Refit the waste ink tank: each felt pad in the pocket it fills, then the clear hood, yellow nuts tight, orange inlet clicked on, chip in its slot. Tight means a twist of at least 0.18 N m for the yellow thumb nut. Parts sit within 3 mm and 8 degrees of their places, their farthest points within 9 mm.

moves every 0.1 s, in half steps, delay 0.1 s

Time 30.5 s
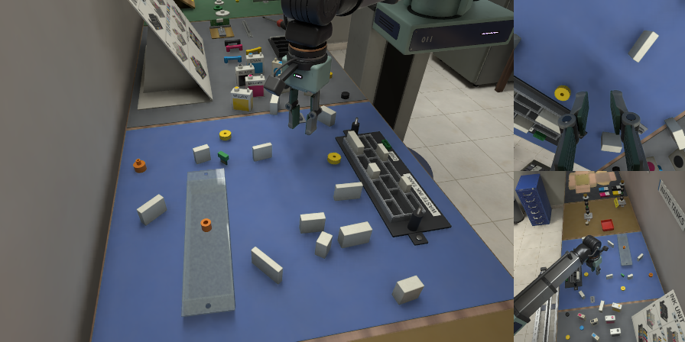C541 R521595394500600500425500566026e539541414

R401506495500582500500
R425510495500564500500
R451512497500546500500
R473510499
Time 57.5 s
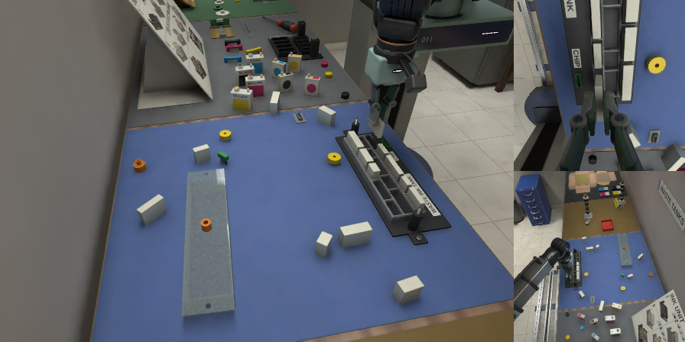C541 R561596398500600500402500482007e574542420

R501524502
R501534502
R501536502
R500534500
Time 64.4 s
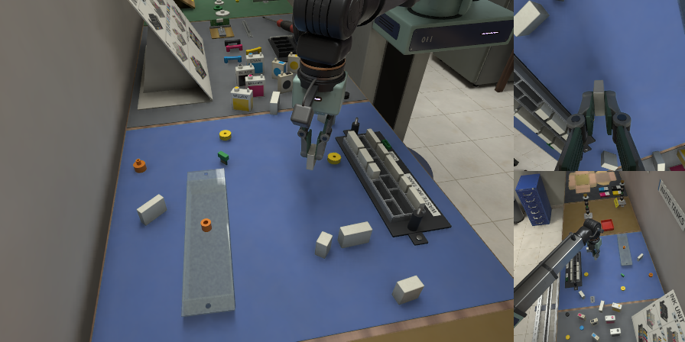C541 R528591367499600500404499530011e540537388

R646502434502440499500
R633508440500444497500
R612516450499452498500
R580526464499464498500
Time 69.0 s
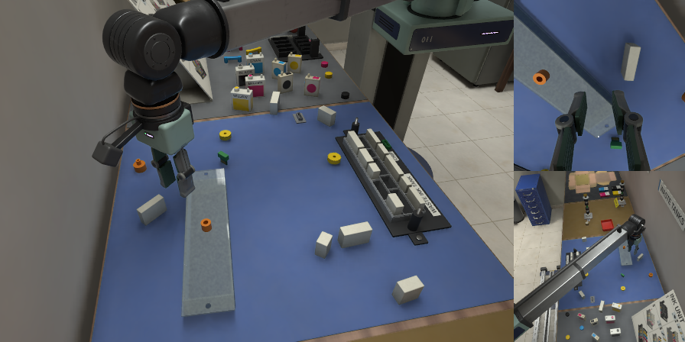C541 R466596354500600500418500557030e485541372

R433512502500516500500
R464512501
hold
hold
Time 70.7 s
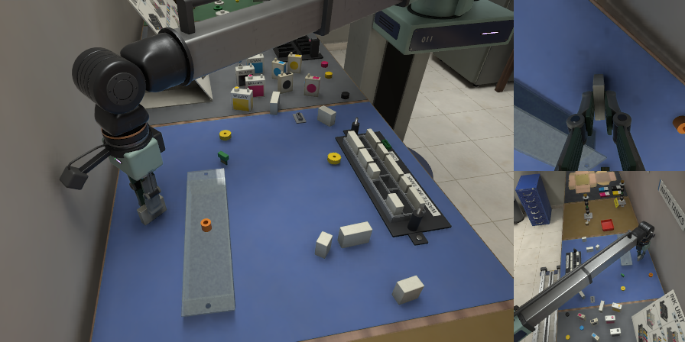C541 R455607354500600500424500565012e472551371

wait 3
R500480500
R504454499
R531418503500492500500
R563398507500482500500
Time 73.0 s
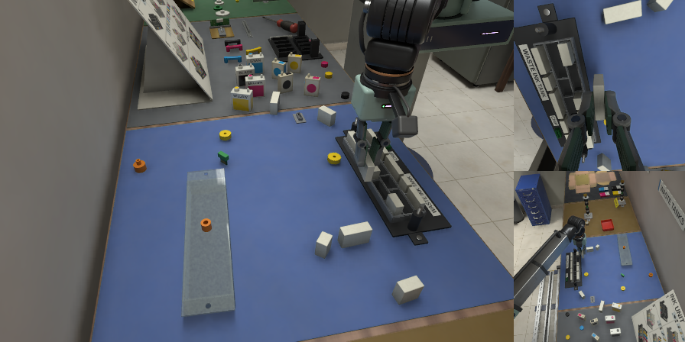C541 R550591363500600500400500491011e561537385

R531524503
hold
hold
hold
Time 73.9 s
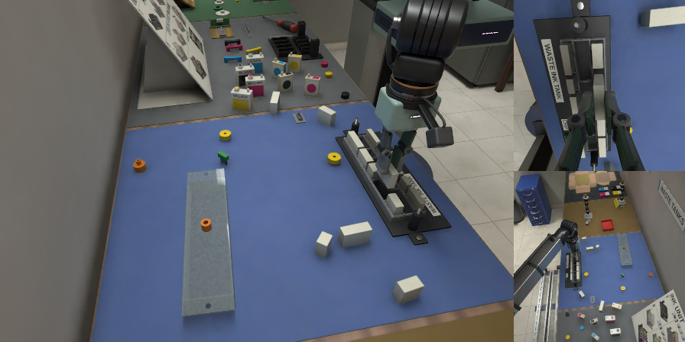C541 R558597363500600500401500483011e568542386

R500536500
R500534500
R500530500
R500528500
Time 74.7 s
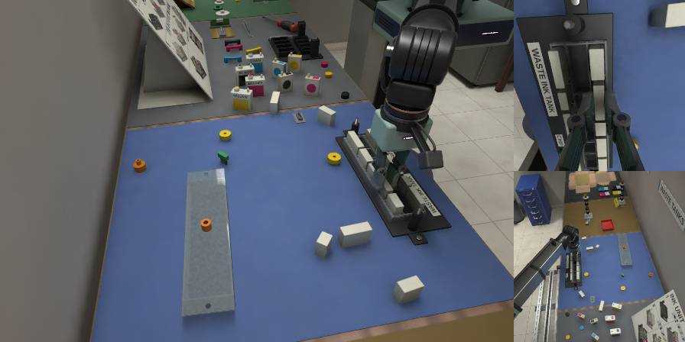C541 R558606363500600500401500483011e568550386

hold
R500506500500498500511
R500504500
R500502500
R497498500
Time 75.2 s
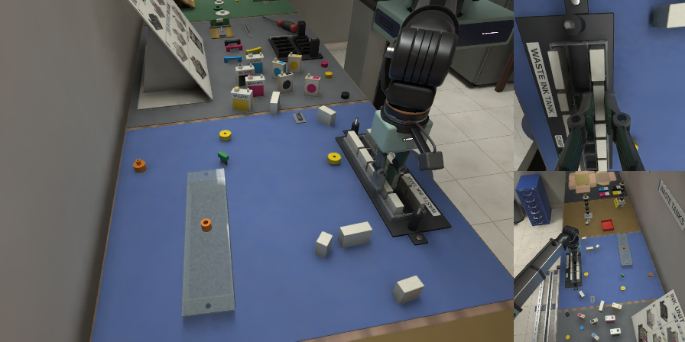C541 R558606363499600500402500482015e568550386

R495474497500502500500
R487452488500510500512
R455440457500532500500
R422442424500554500500
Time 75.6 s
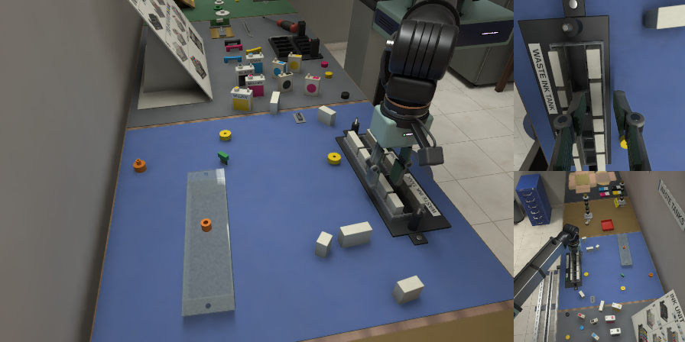C541 R556602362499600500401499485034e568548385

R394460396500572500500
R382478383500578500500
R386494387500576500500
R399502400500566500500
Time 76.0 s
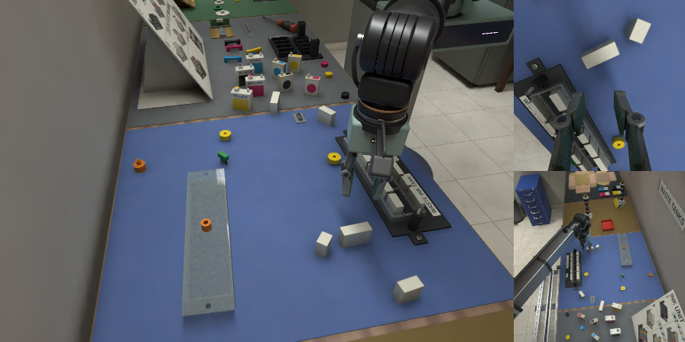C541 R541596347500600500402500522034e554541371

R422510424500552500500
R448512447500538500500
R470512471
R486506486
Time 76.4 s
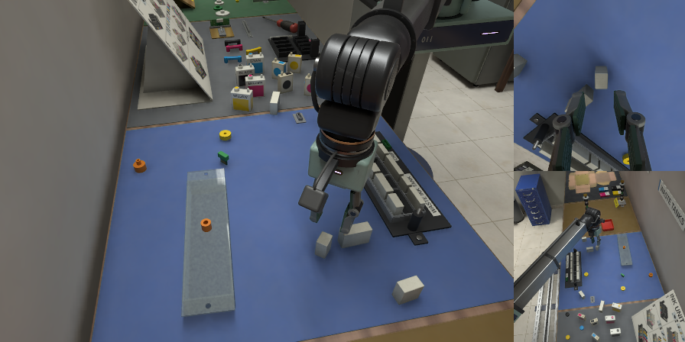C541 R528597335500600501413500549034e541542357

R495502497498504501500
R499500498
hold
hold
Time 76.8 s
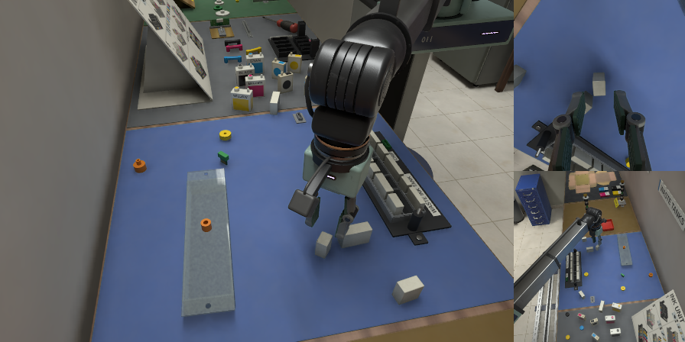C541 R527598334500600500414500551034e539543355

R500514500
R500526500500498500500
R500540500
R500546500
R501540502
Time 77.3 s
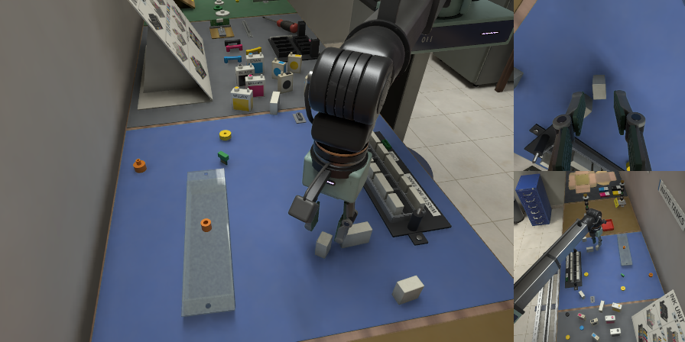C541 R527600334500600500414500551034e539545355

R500530500500500500478
R500516500
R500510500
hold
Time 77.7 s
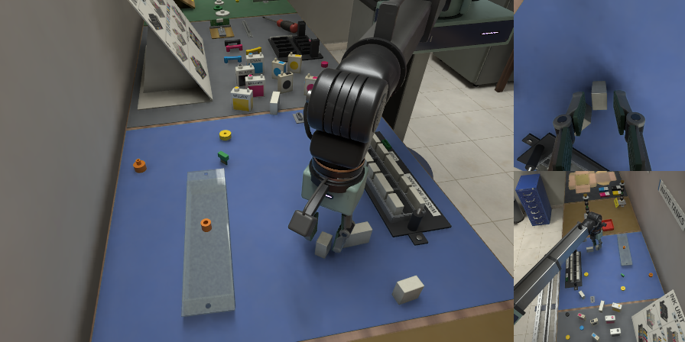C541 R527606334500600500414500551028e539550355

R500504500500500500493
hold
hold
hold
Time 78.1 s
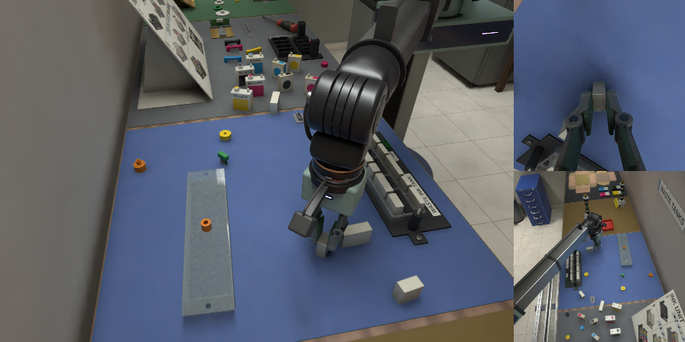C541 R527606334500600500414500551015e539551355

hold
R500478500
R502450506500498500500
R515416530500488500500
R535398562500476500500
R557418601500462500500
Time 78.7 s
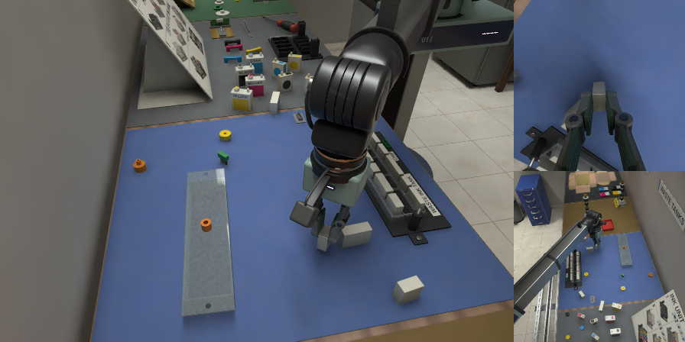C541 R528600335500600500413500549015e540545356

R573446629500454500500
R583476647502448499500
R587490655502446499500
R586498657502446499500
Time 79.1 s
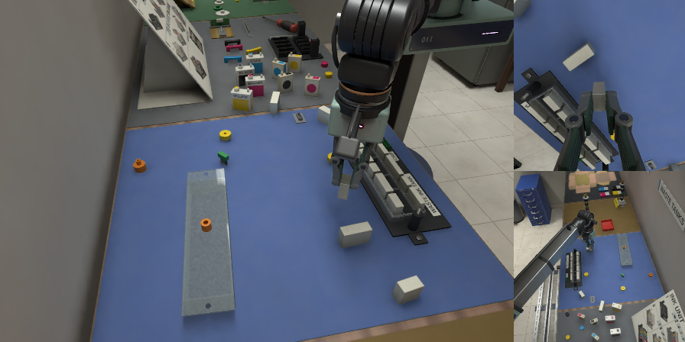C541 R538590353499600500404500528015e550536374

R587502655500446500500
R579508643500452500500
R568514623500458500500
R549524589502466499500
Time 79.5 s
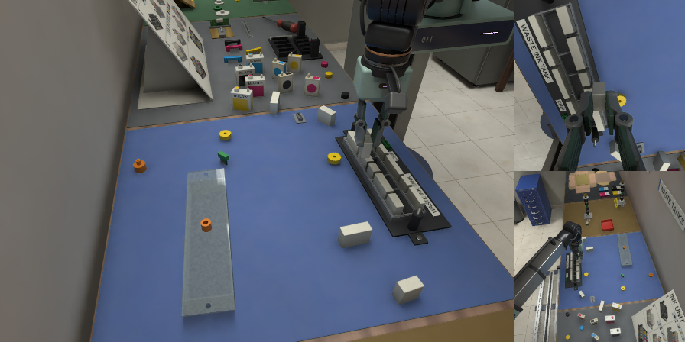C541 R551590377500600500400500499015e564536399

R532530557502476499500
R516526528502486499500
hold
hold
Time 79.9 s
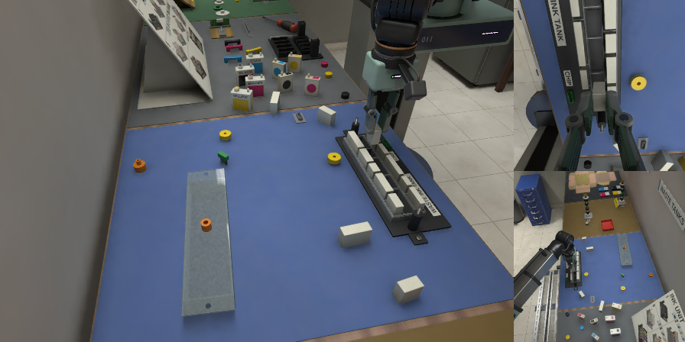C541 R558593389500600500401500484015e570540411

hold
hold
R501512502
R501524502
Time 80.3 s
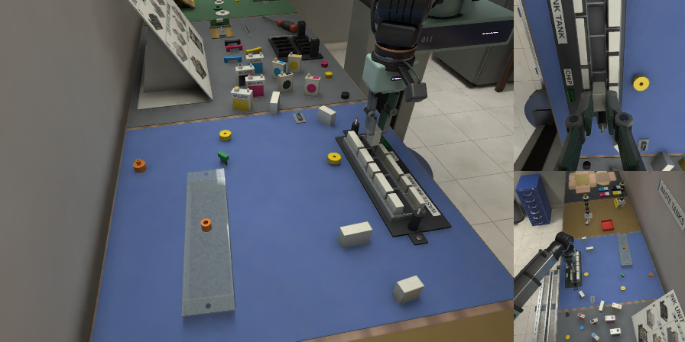C541 R558595389500600500402500483015e570541411

R500532500
R500534500
R500532500
R500528500
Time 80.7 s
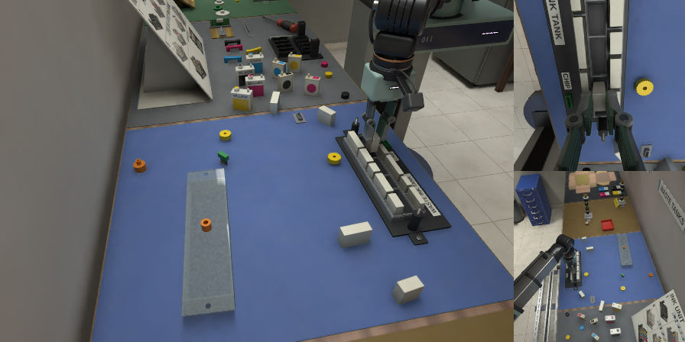C541 R558599390500600500402500483015e570544411

R500522500
R500516500500500500511
hold
hold
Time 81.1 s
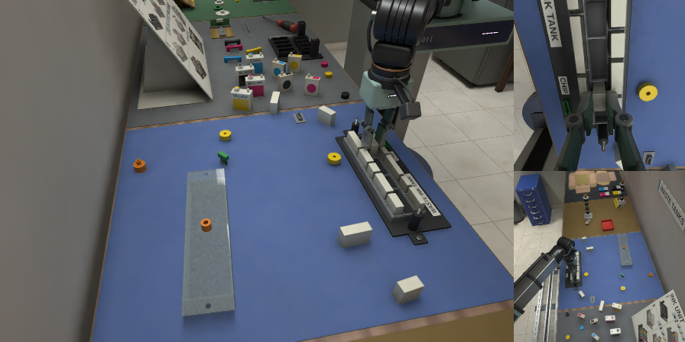C541 R558603389500600500402500483015e570547411

hold
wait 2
R500488500
R500478500
R500476500
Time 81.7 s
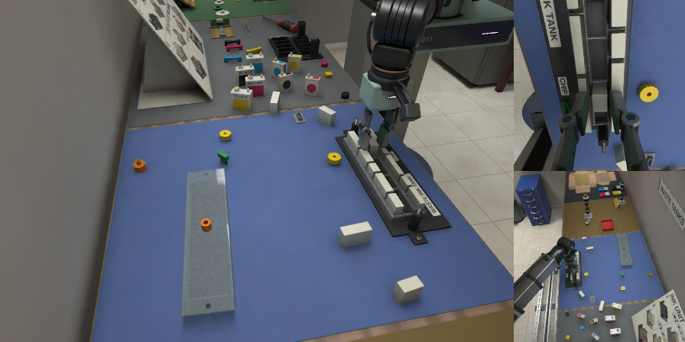C541 R558603390500600500402500483026e570548411

R500482500500500500481
R500492500
R500500500
R500508500
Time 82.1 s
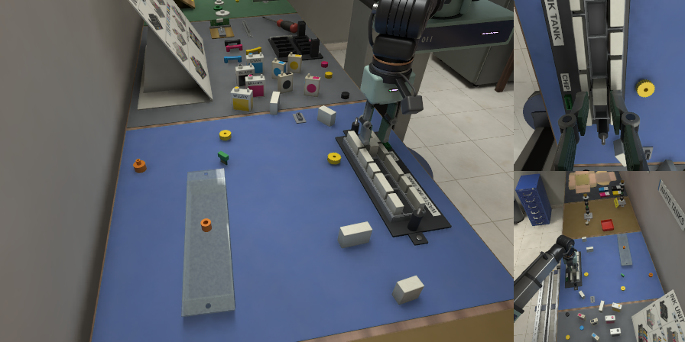C541 R558600390500600500402500483026e570545411

R500512500
R500518500
R500522500
R500520500
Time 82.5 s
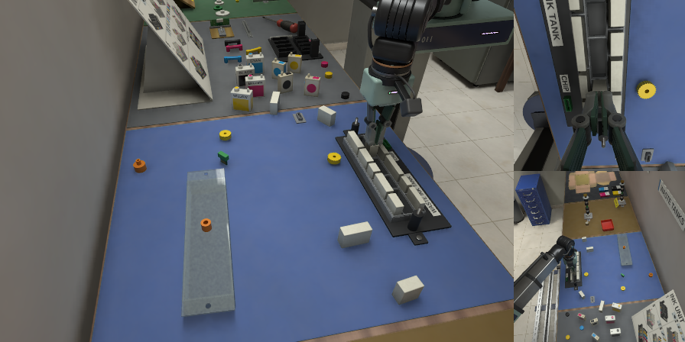C541 R558601390500600500402500483003e570546411

R500518500
hold
hold
hold
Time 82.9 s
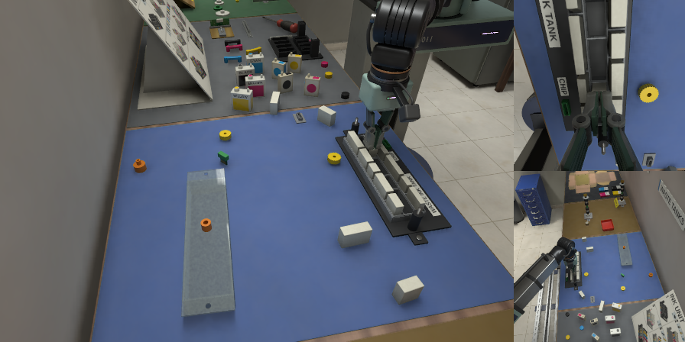C541 R558604390500600500402500483002e570548411

hold
hold
R497484505500498500531
R491464518500494500500
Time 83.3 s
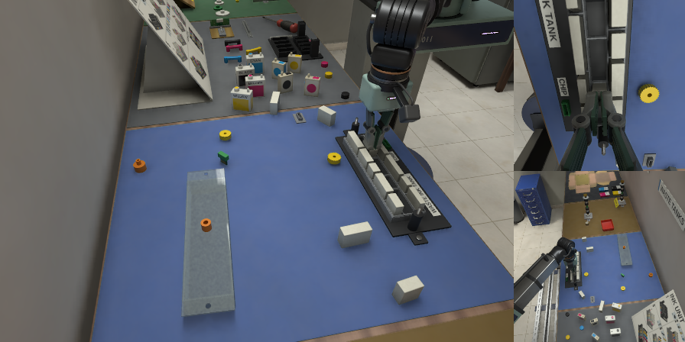C541 R558604390500600500402500483003e570549411

R474452556500478500500
R457452597500462500500
R441468629500448500500
R436482641500442500500
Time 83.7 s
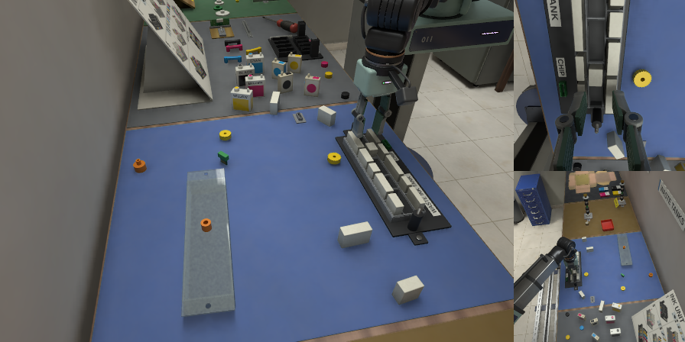C541 R555598396500600500404500474034e568544418

R441496634500444500500
R446504619500452500500
R460510589501462502500
R471512561501472502500
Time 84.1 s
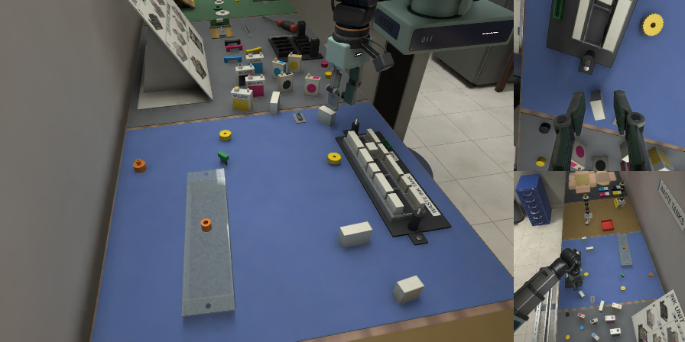C541 R545596418500600500416500446034e561542437

R484510534
hold
hold
hold
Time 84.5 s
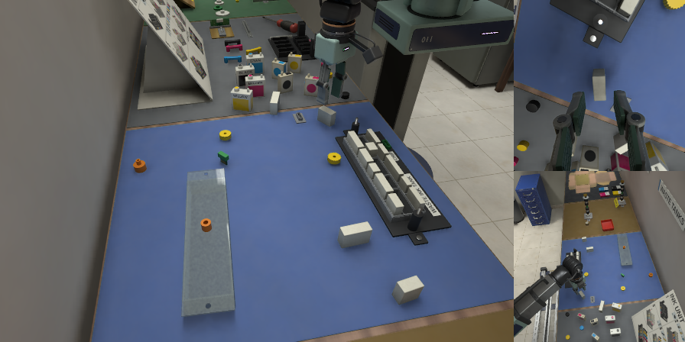C541 R542597426500600500423500436034e558543444

hold
R498514501
R498528501
R498542501
R500546500
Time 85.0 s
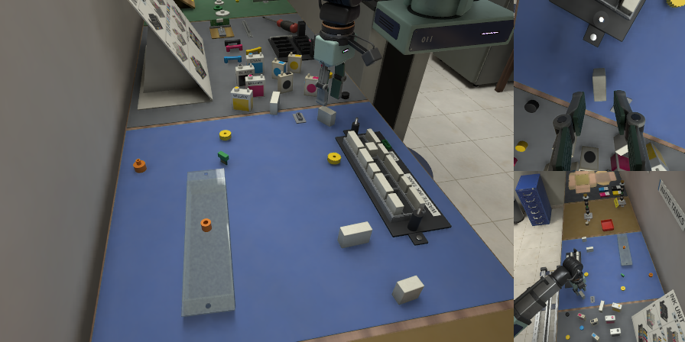C541 R542599426500600500423500436034e558545444

R500540500
R500530500500500500478
hold
R500510500
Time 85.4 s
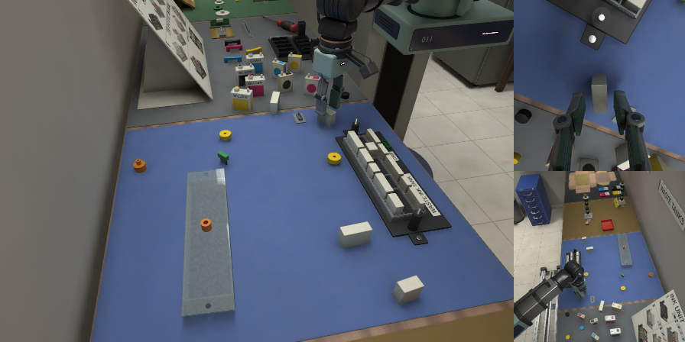C541 R542606426500600500423500436034e558550444

hold
hold
hold
hold
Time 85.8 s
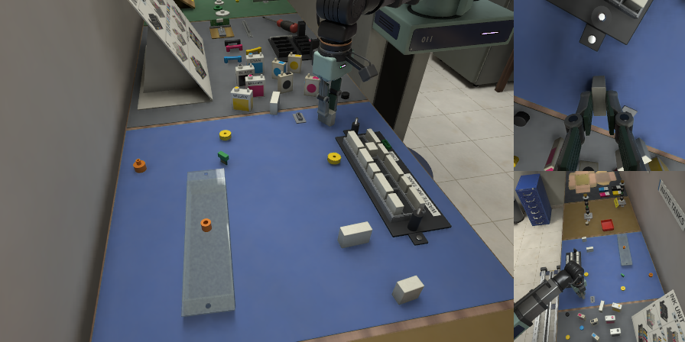C541 R542607426500600500423500436015e558551444

R500502500500500500495
hold
hold
R500480500
R502454496500502500500
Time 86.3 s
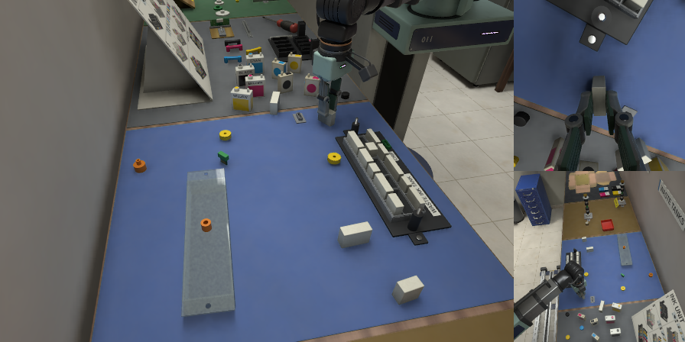C541 R542607426500600500423500436015e558551444

R513420476500514500500
R528402447500530500500
R548418412500546500500
R563446386500558500500
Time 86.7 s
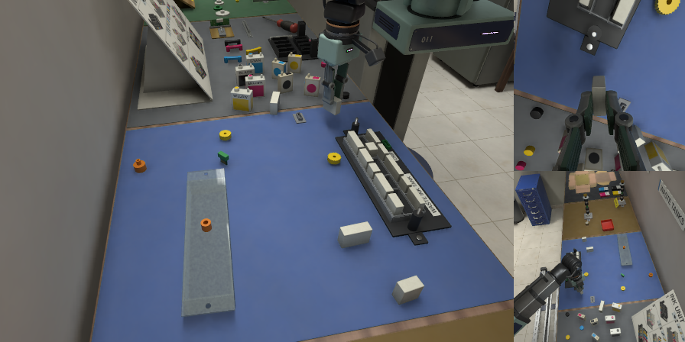C541 R544595421500600500417500444015e559543442

R567480381500560500500
R561504393499554498500
R546522421499542498500
R528530450499532498500
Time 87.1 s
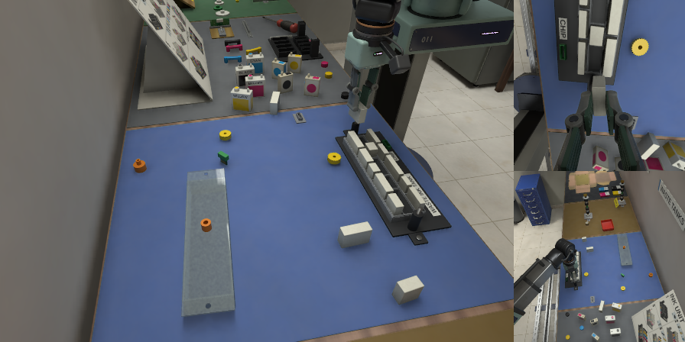C541 R553591405499600501405499468015e567538426

R515524474
hold
hold
hold
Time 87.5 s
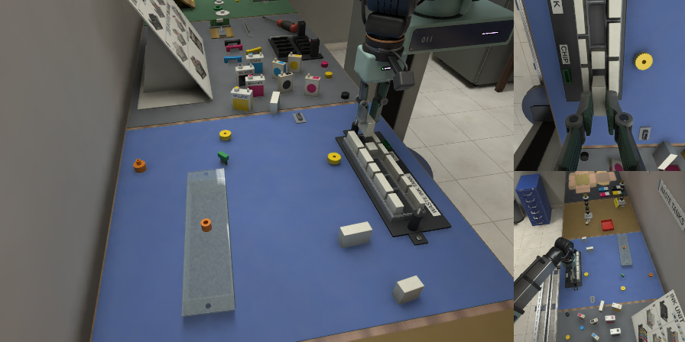C541 R557595399500600500402500482015e569541420

hold
R498512501
R498524501
R498534501
R501536502
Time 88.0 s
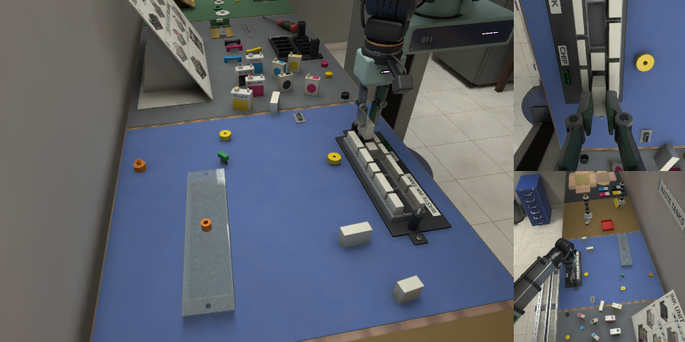C541 R556597399500600500402500482015e569542420

R501532502
R500526500
R500520500
R500514500500500500511
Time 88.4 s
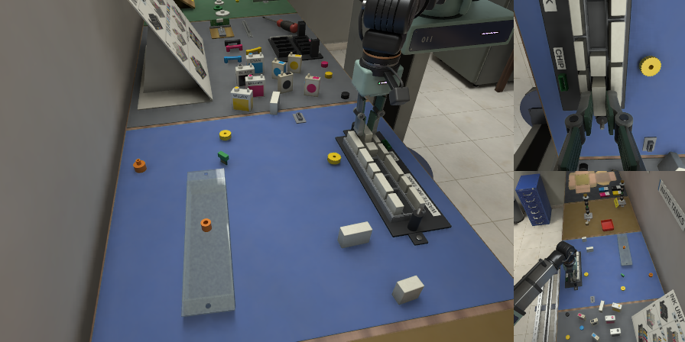C541 R557602399500600500402500482015e569547420

hold
hold
hold
hold
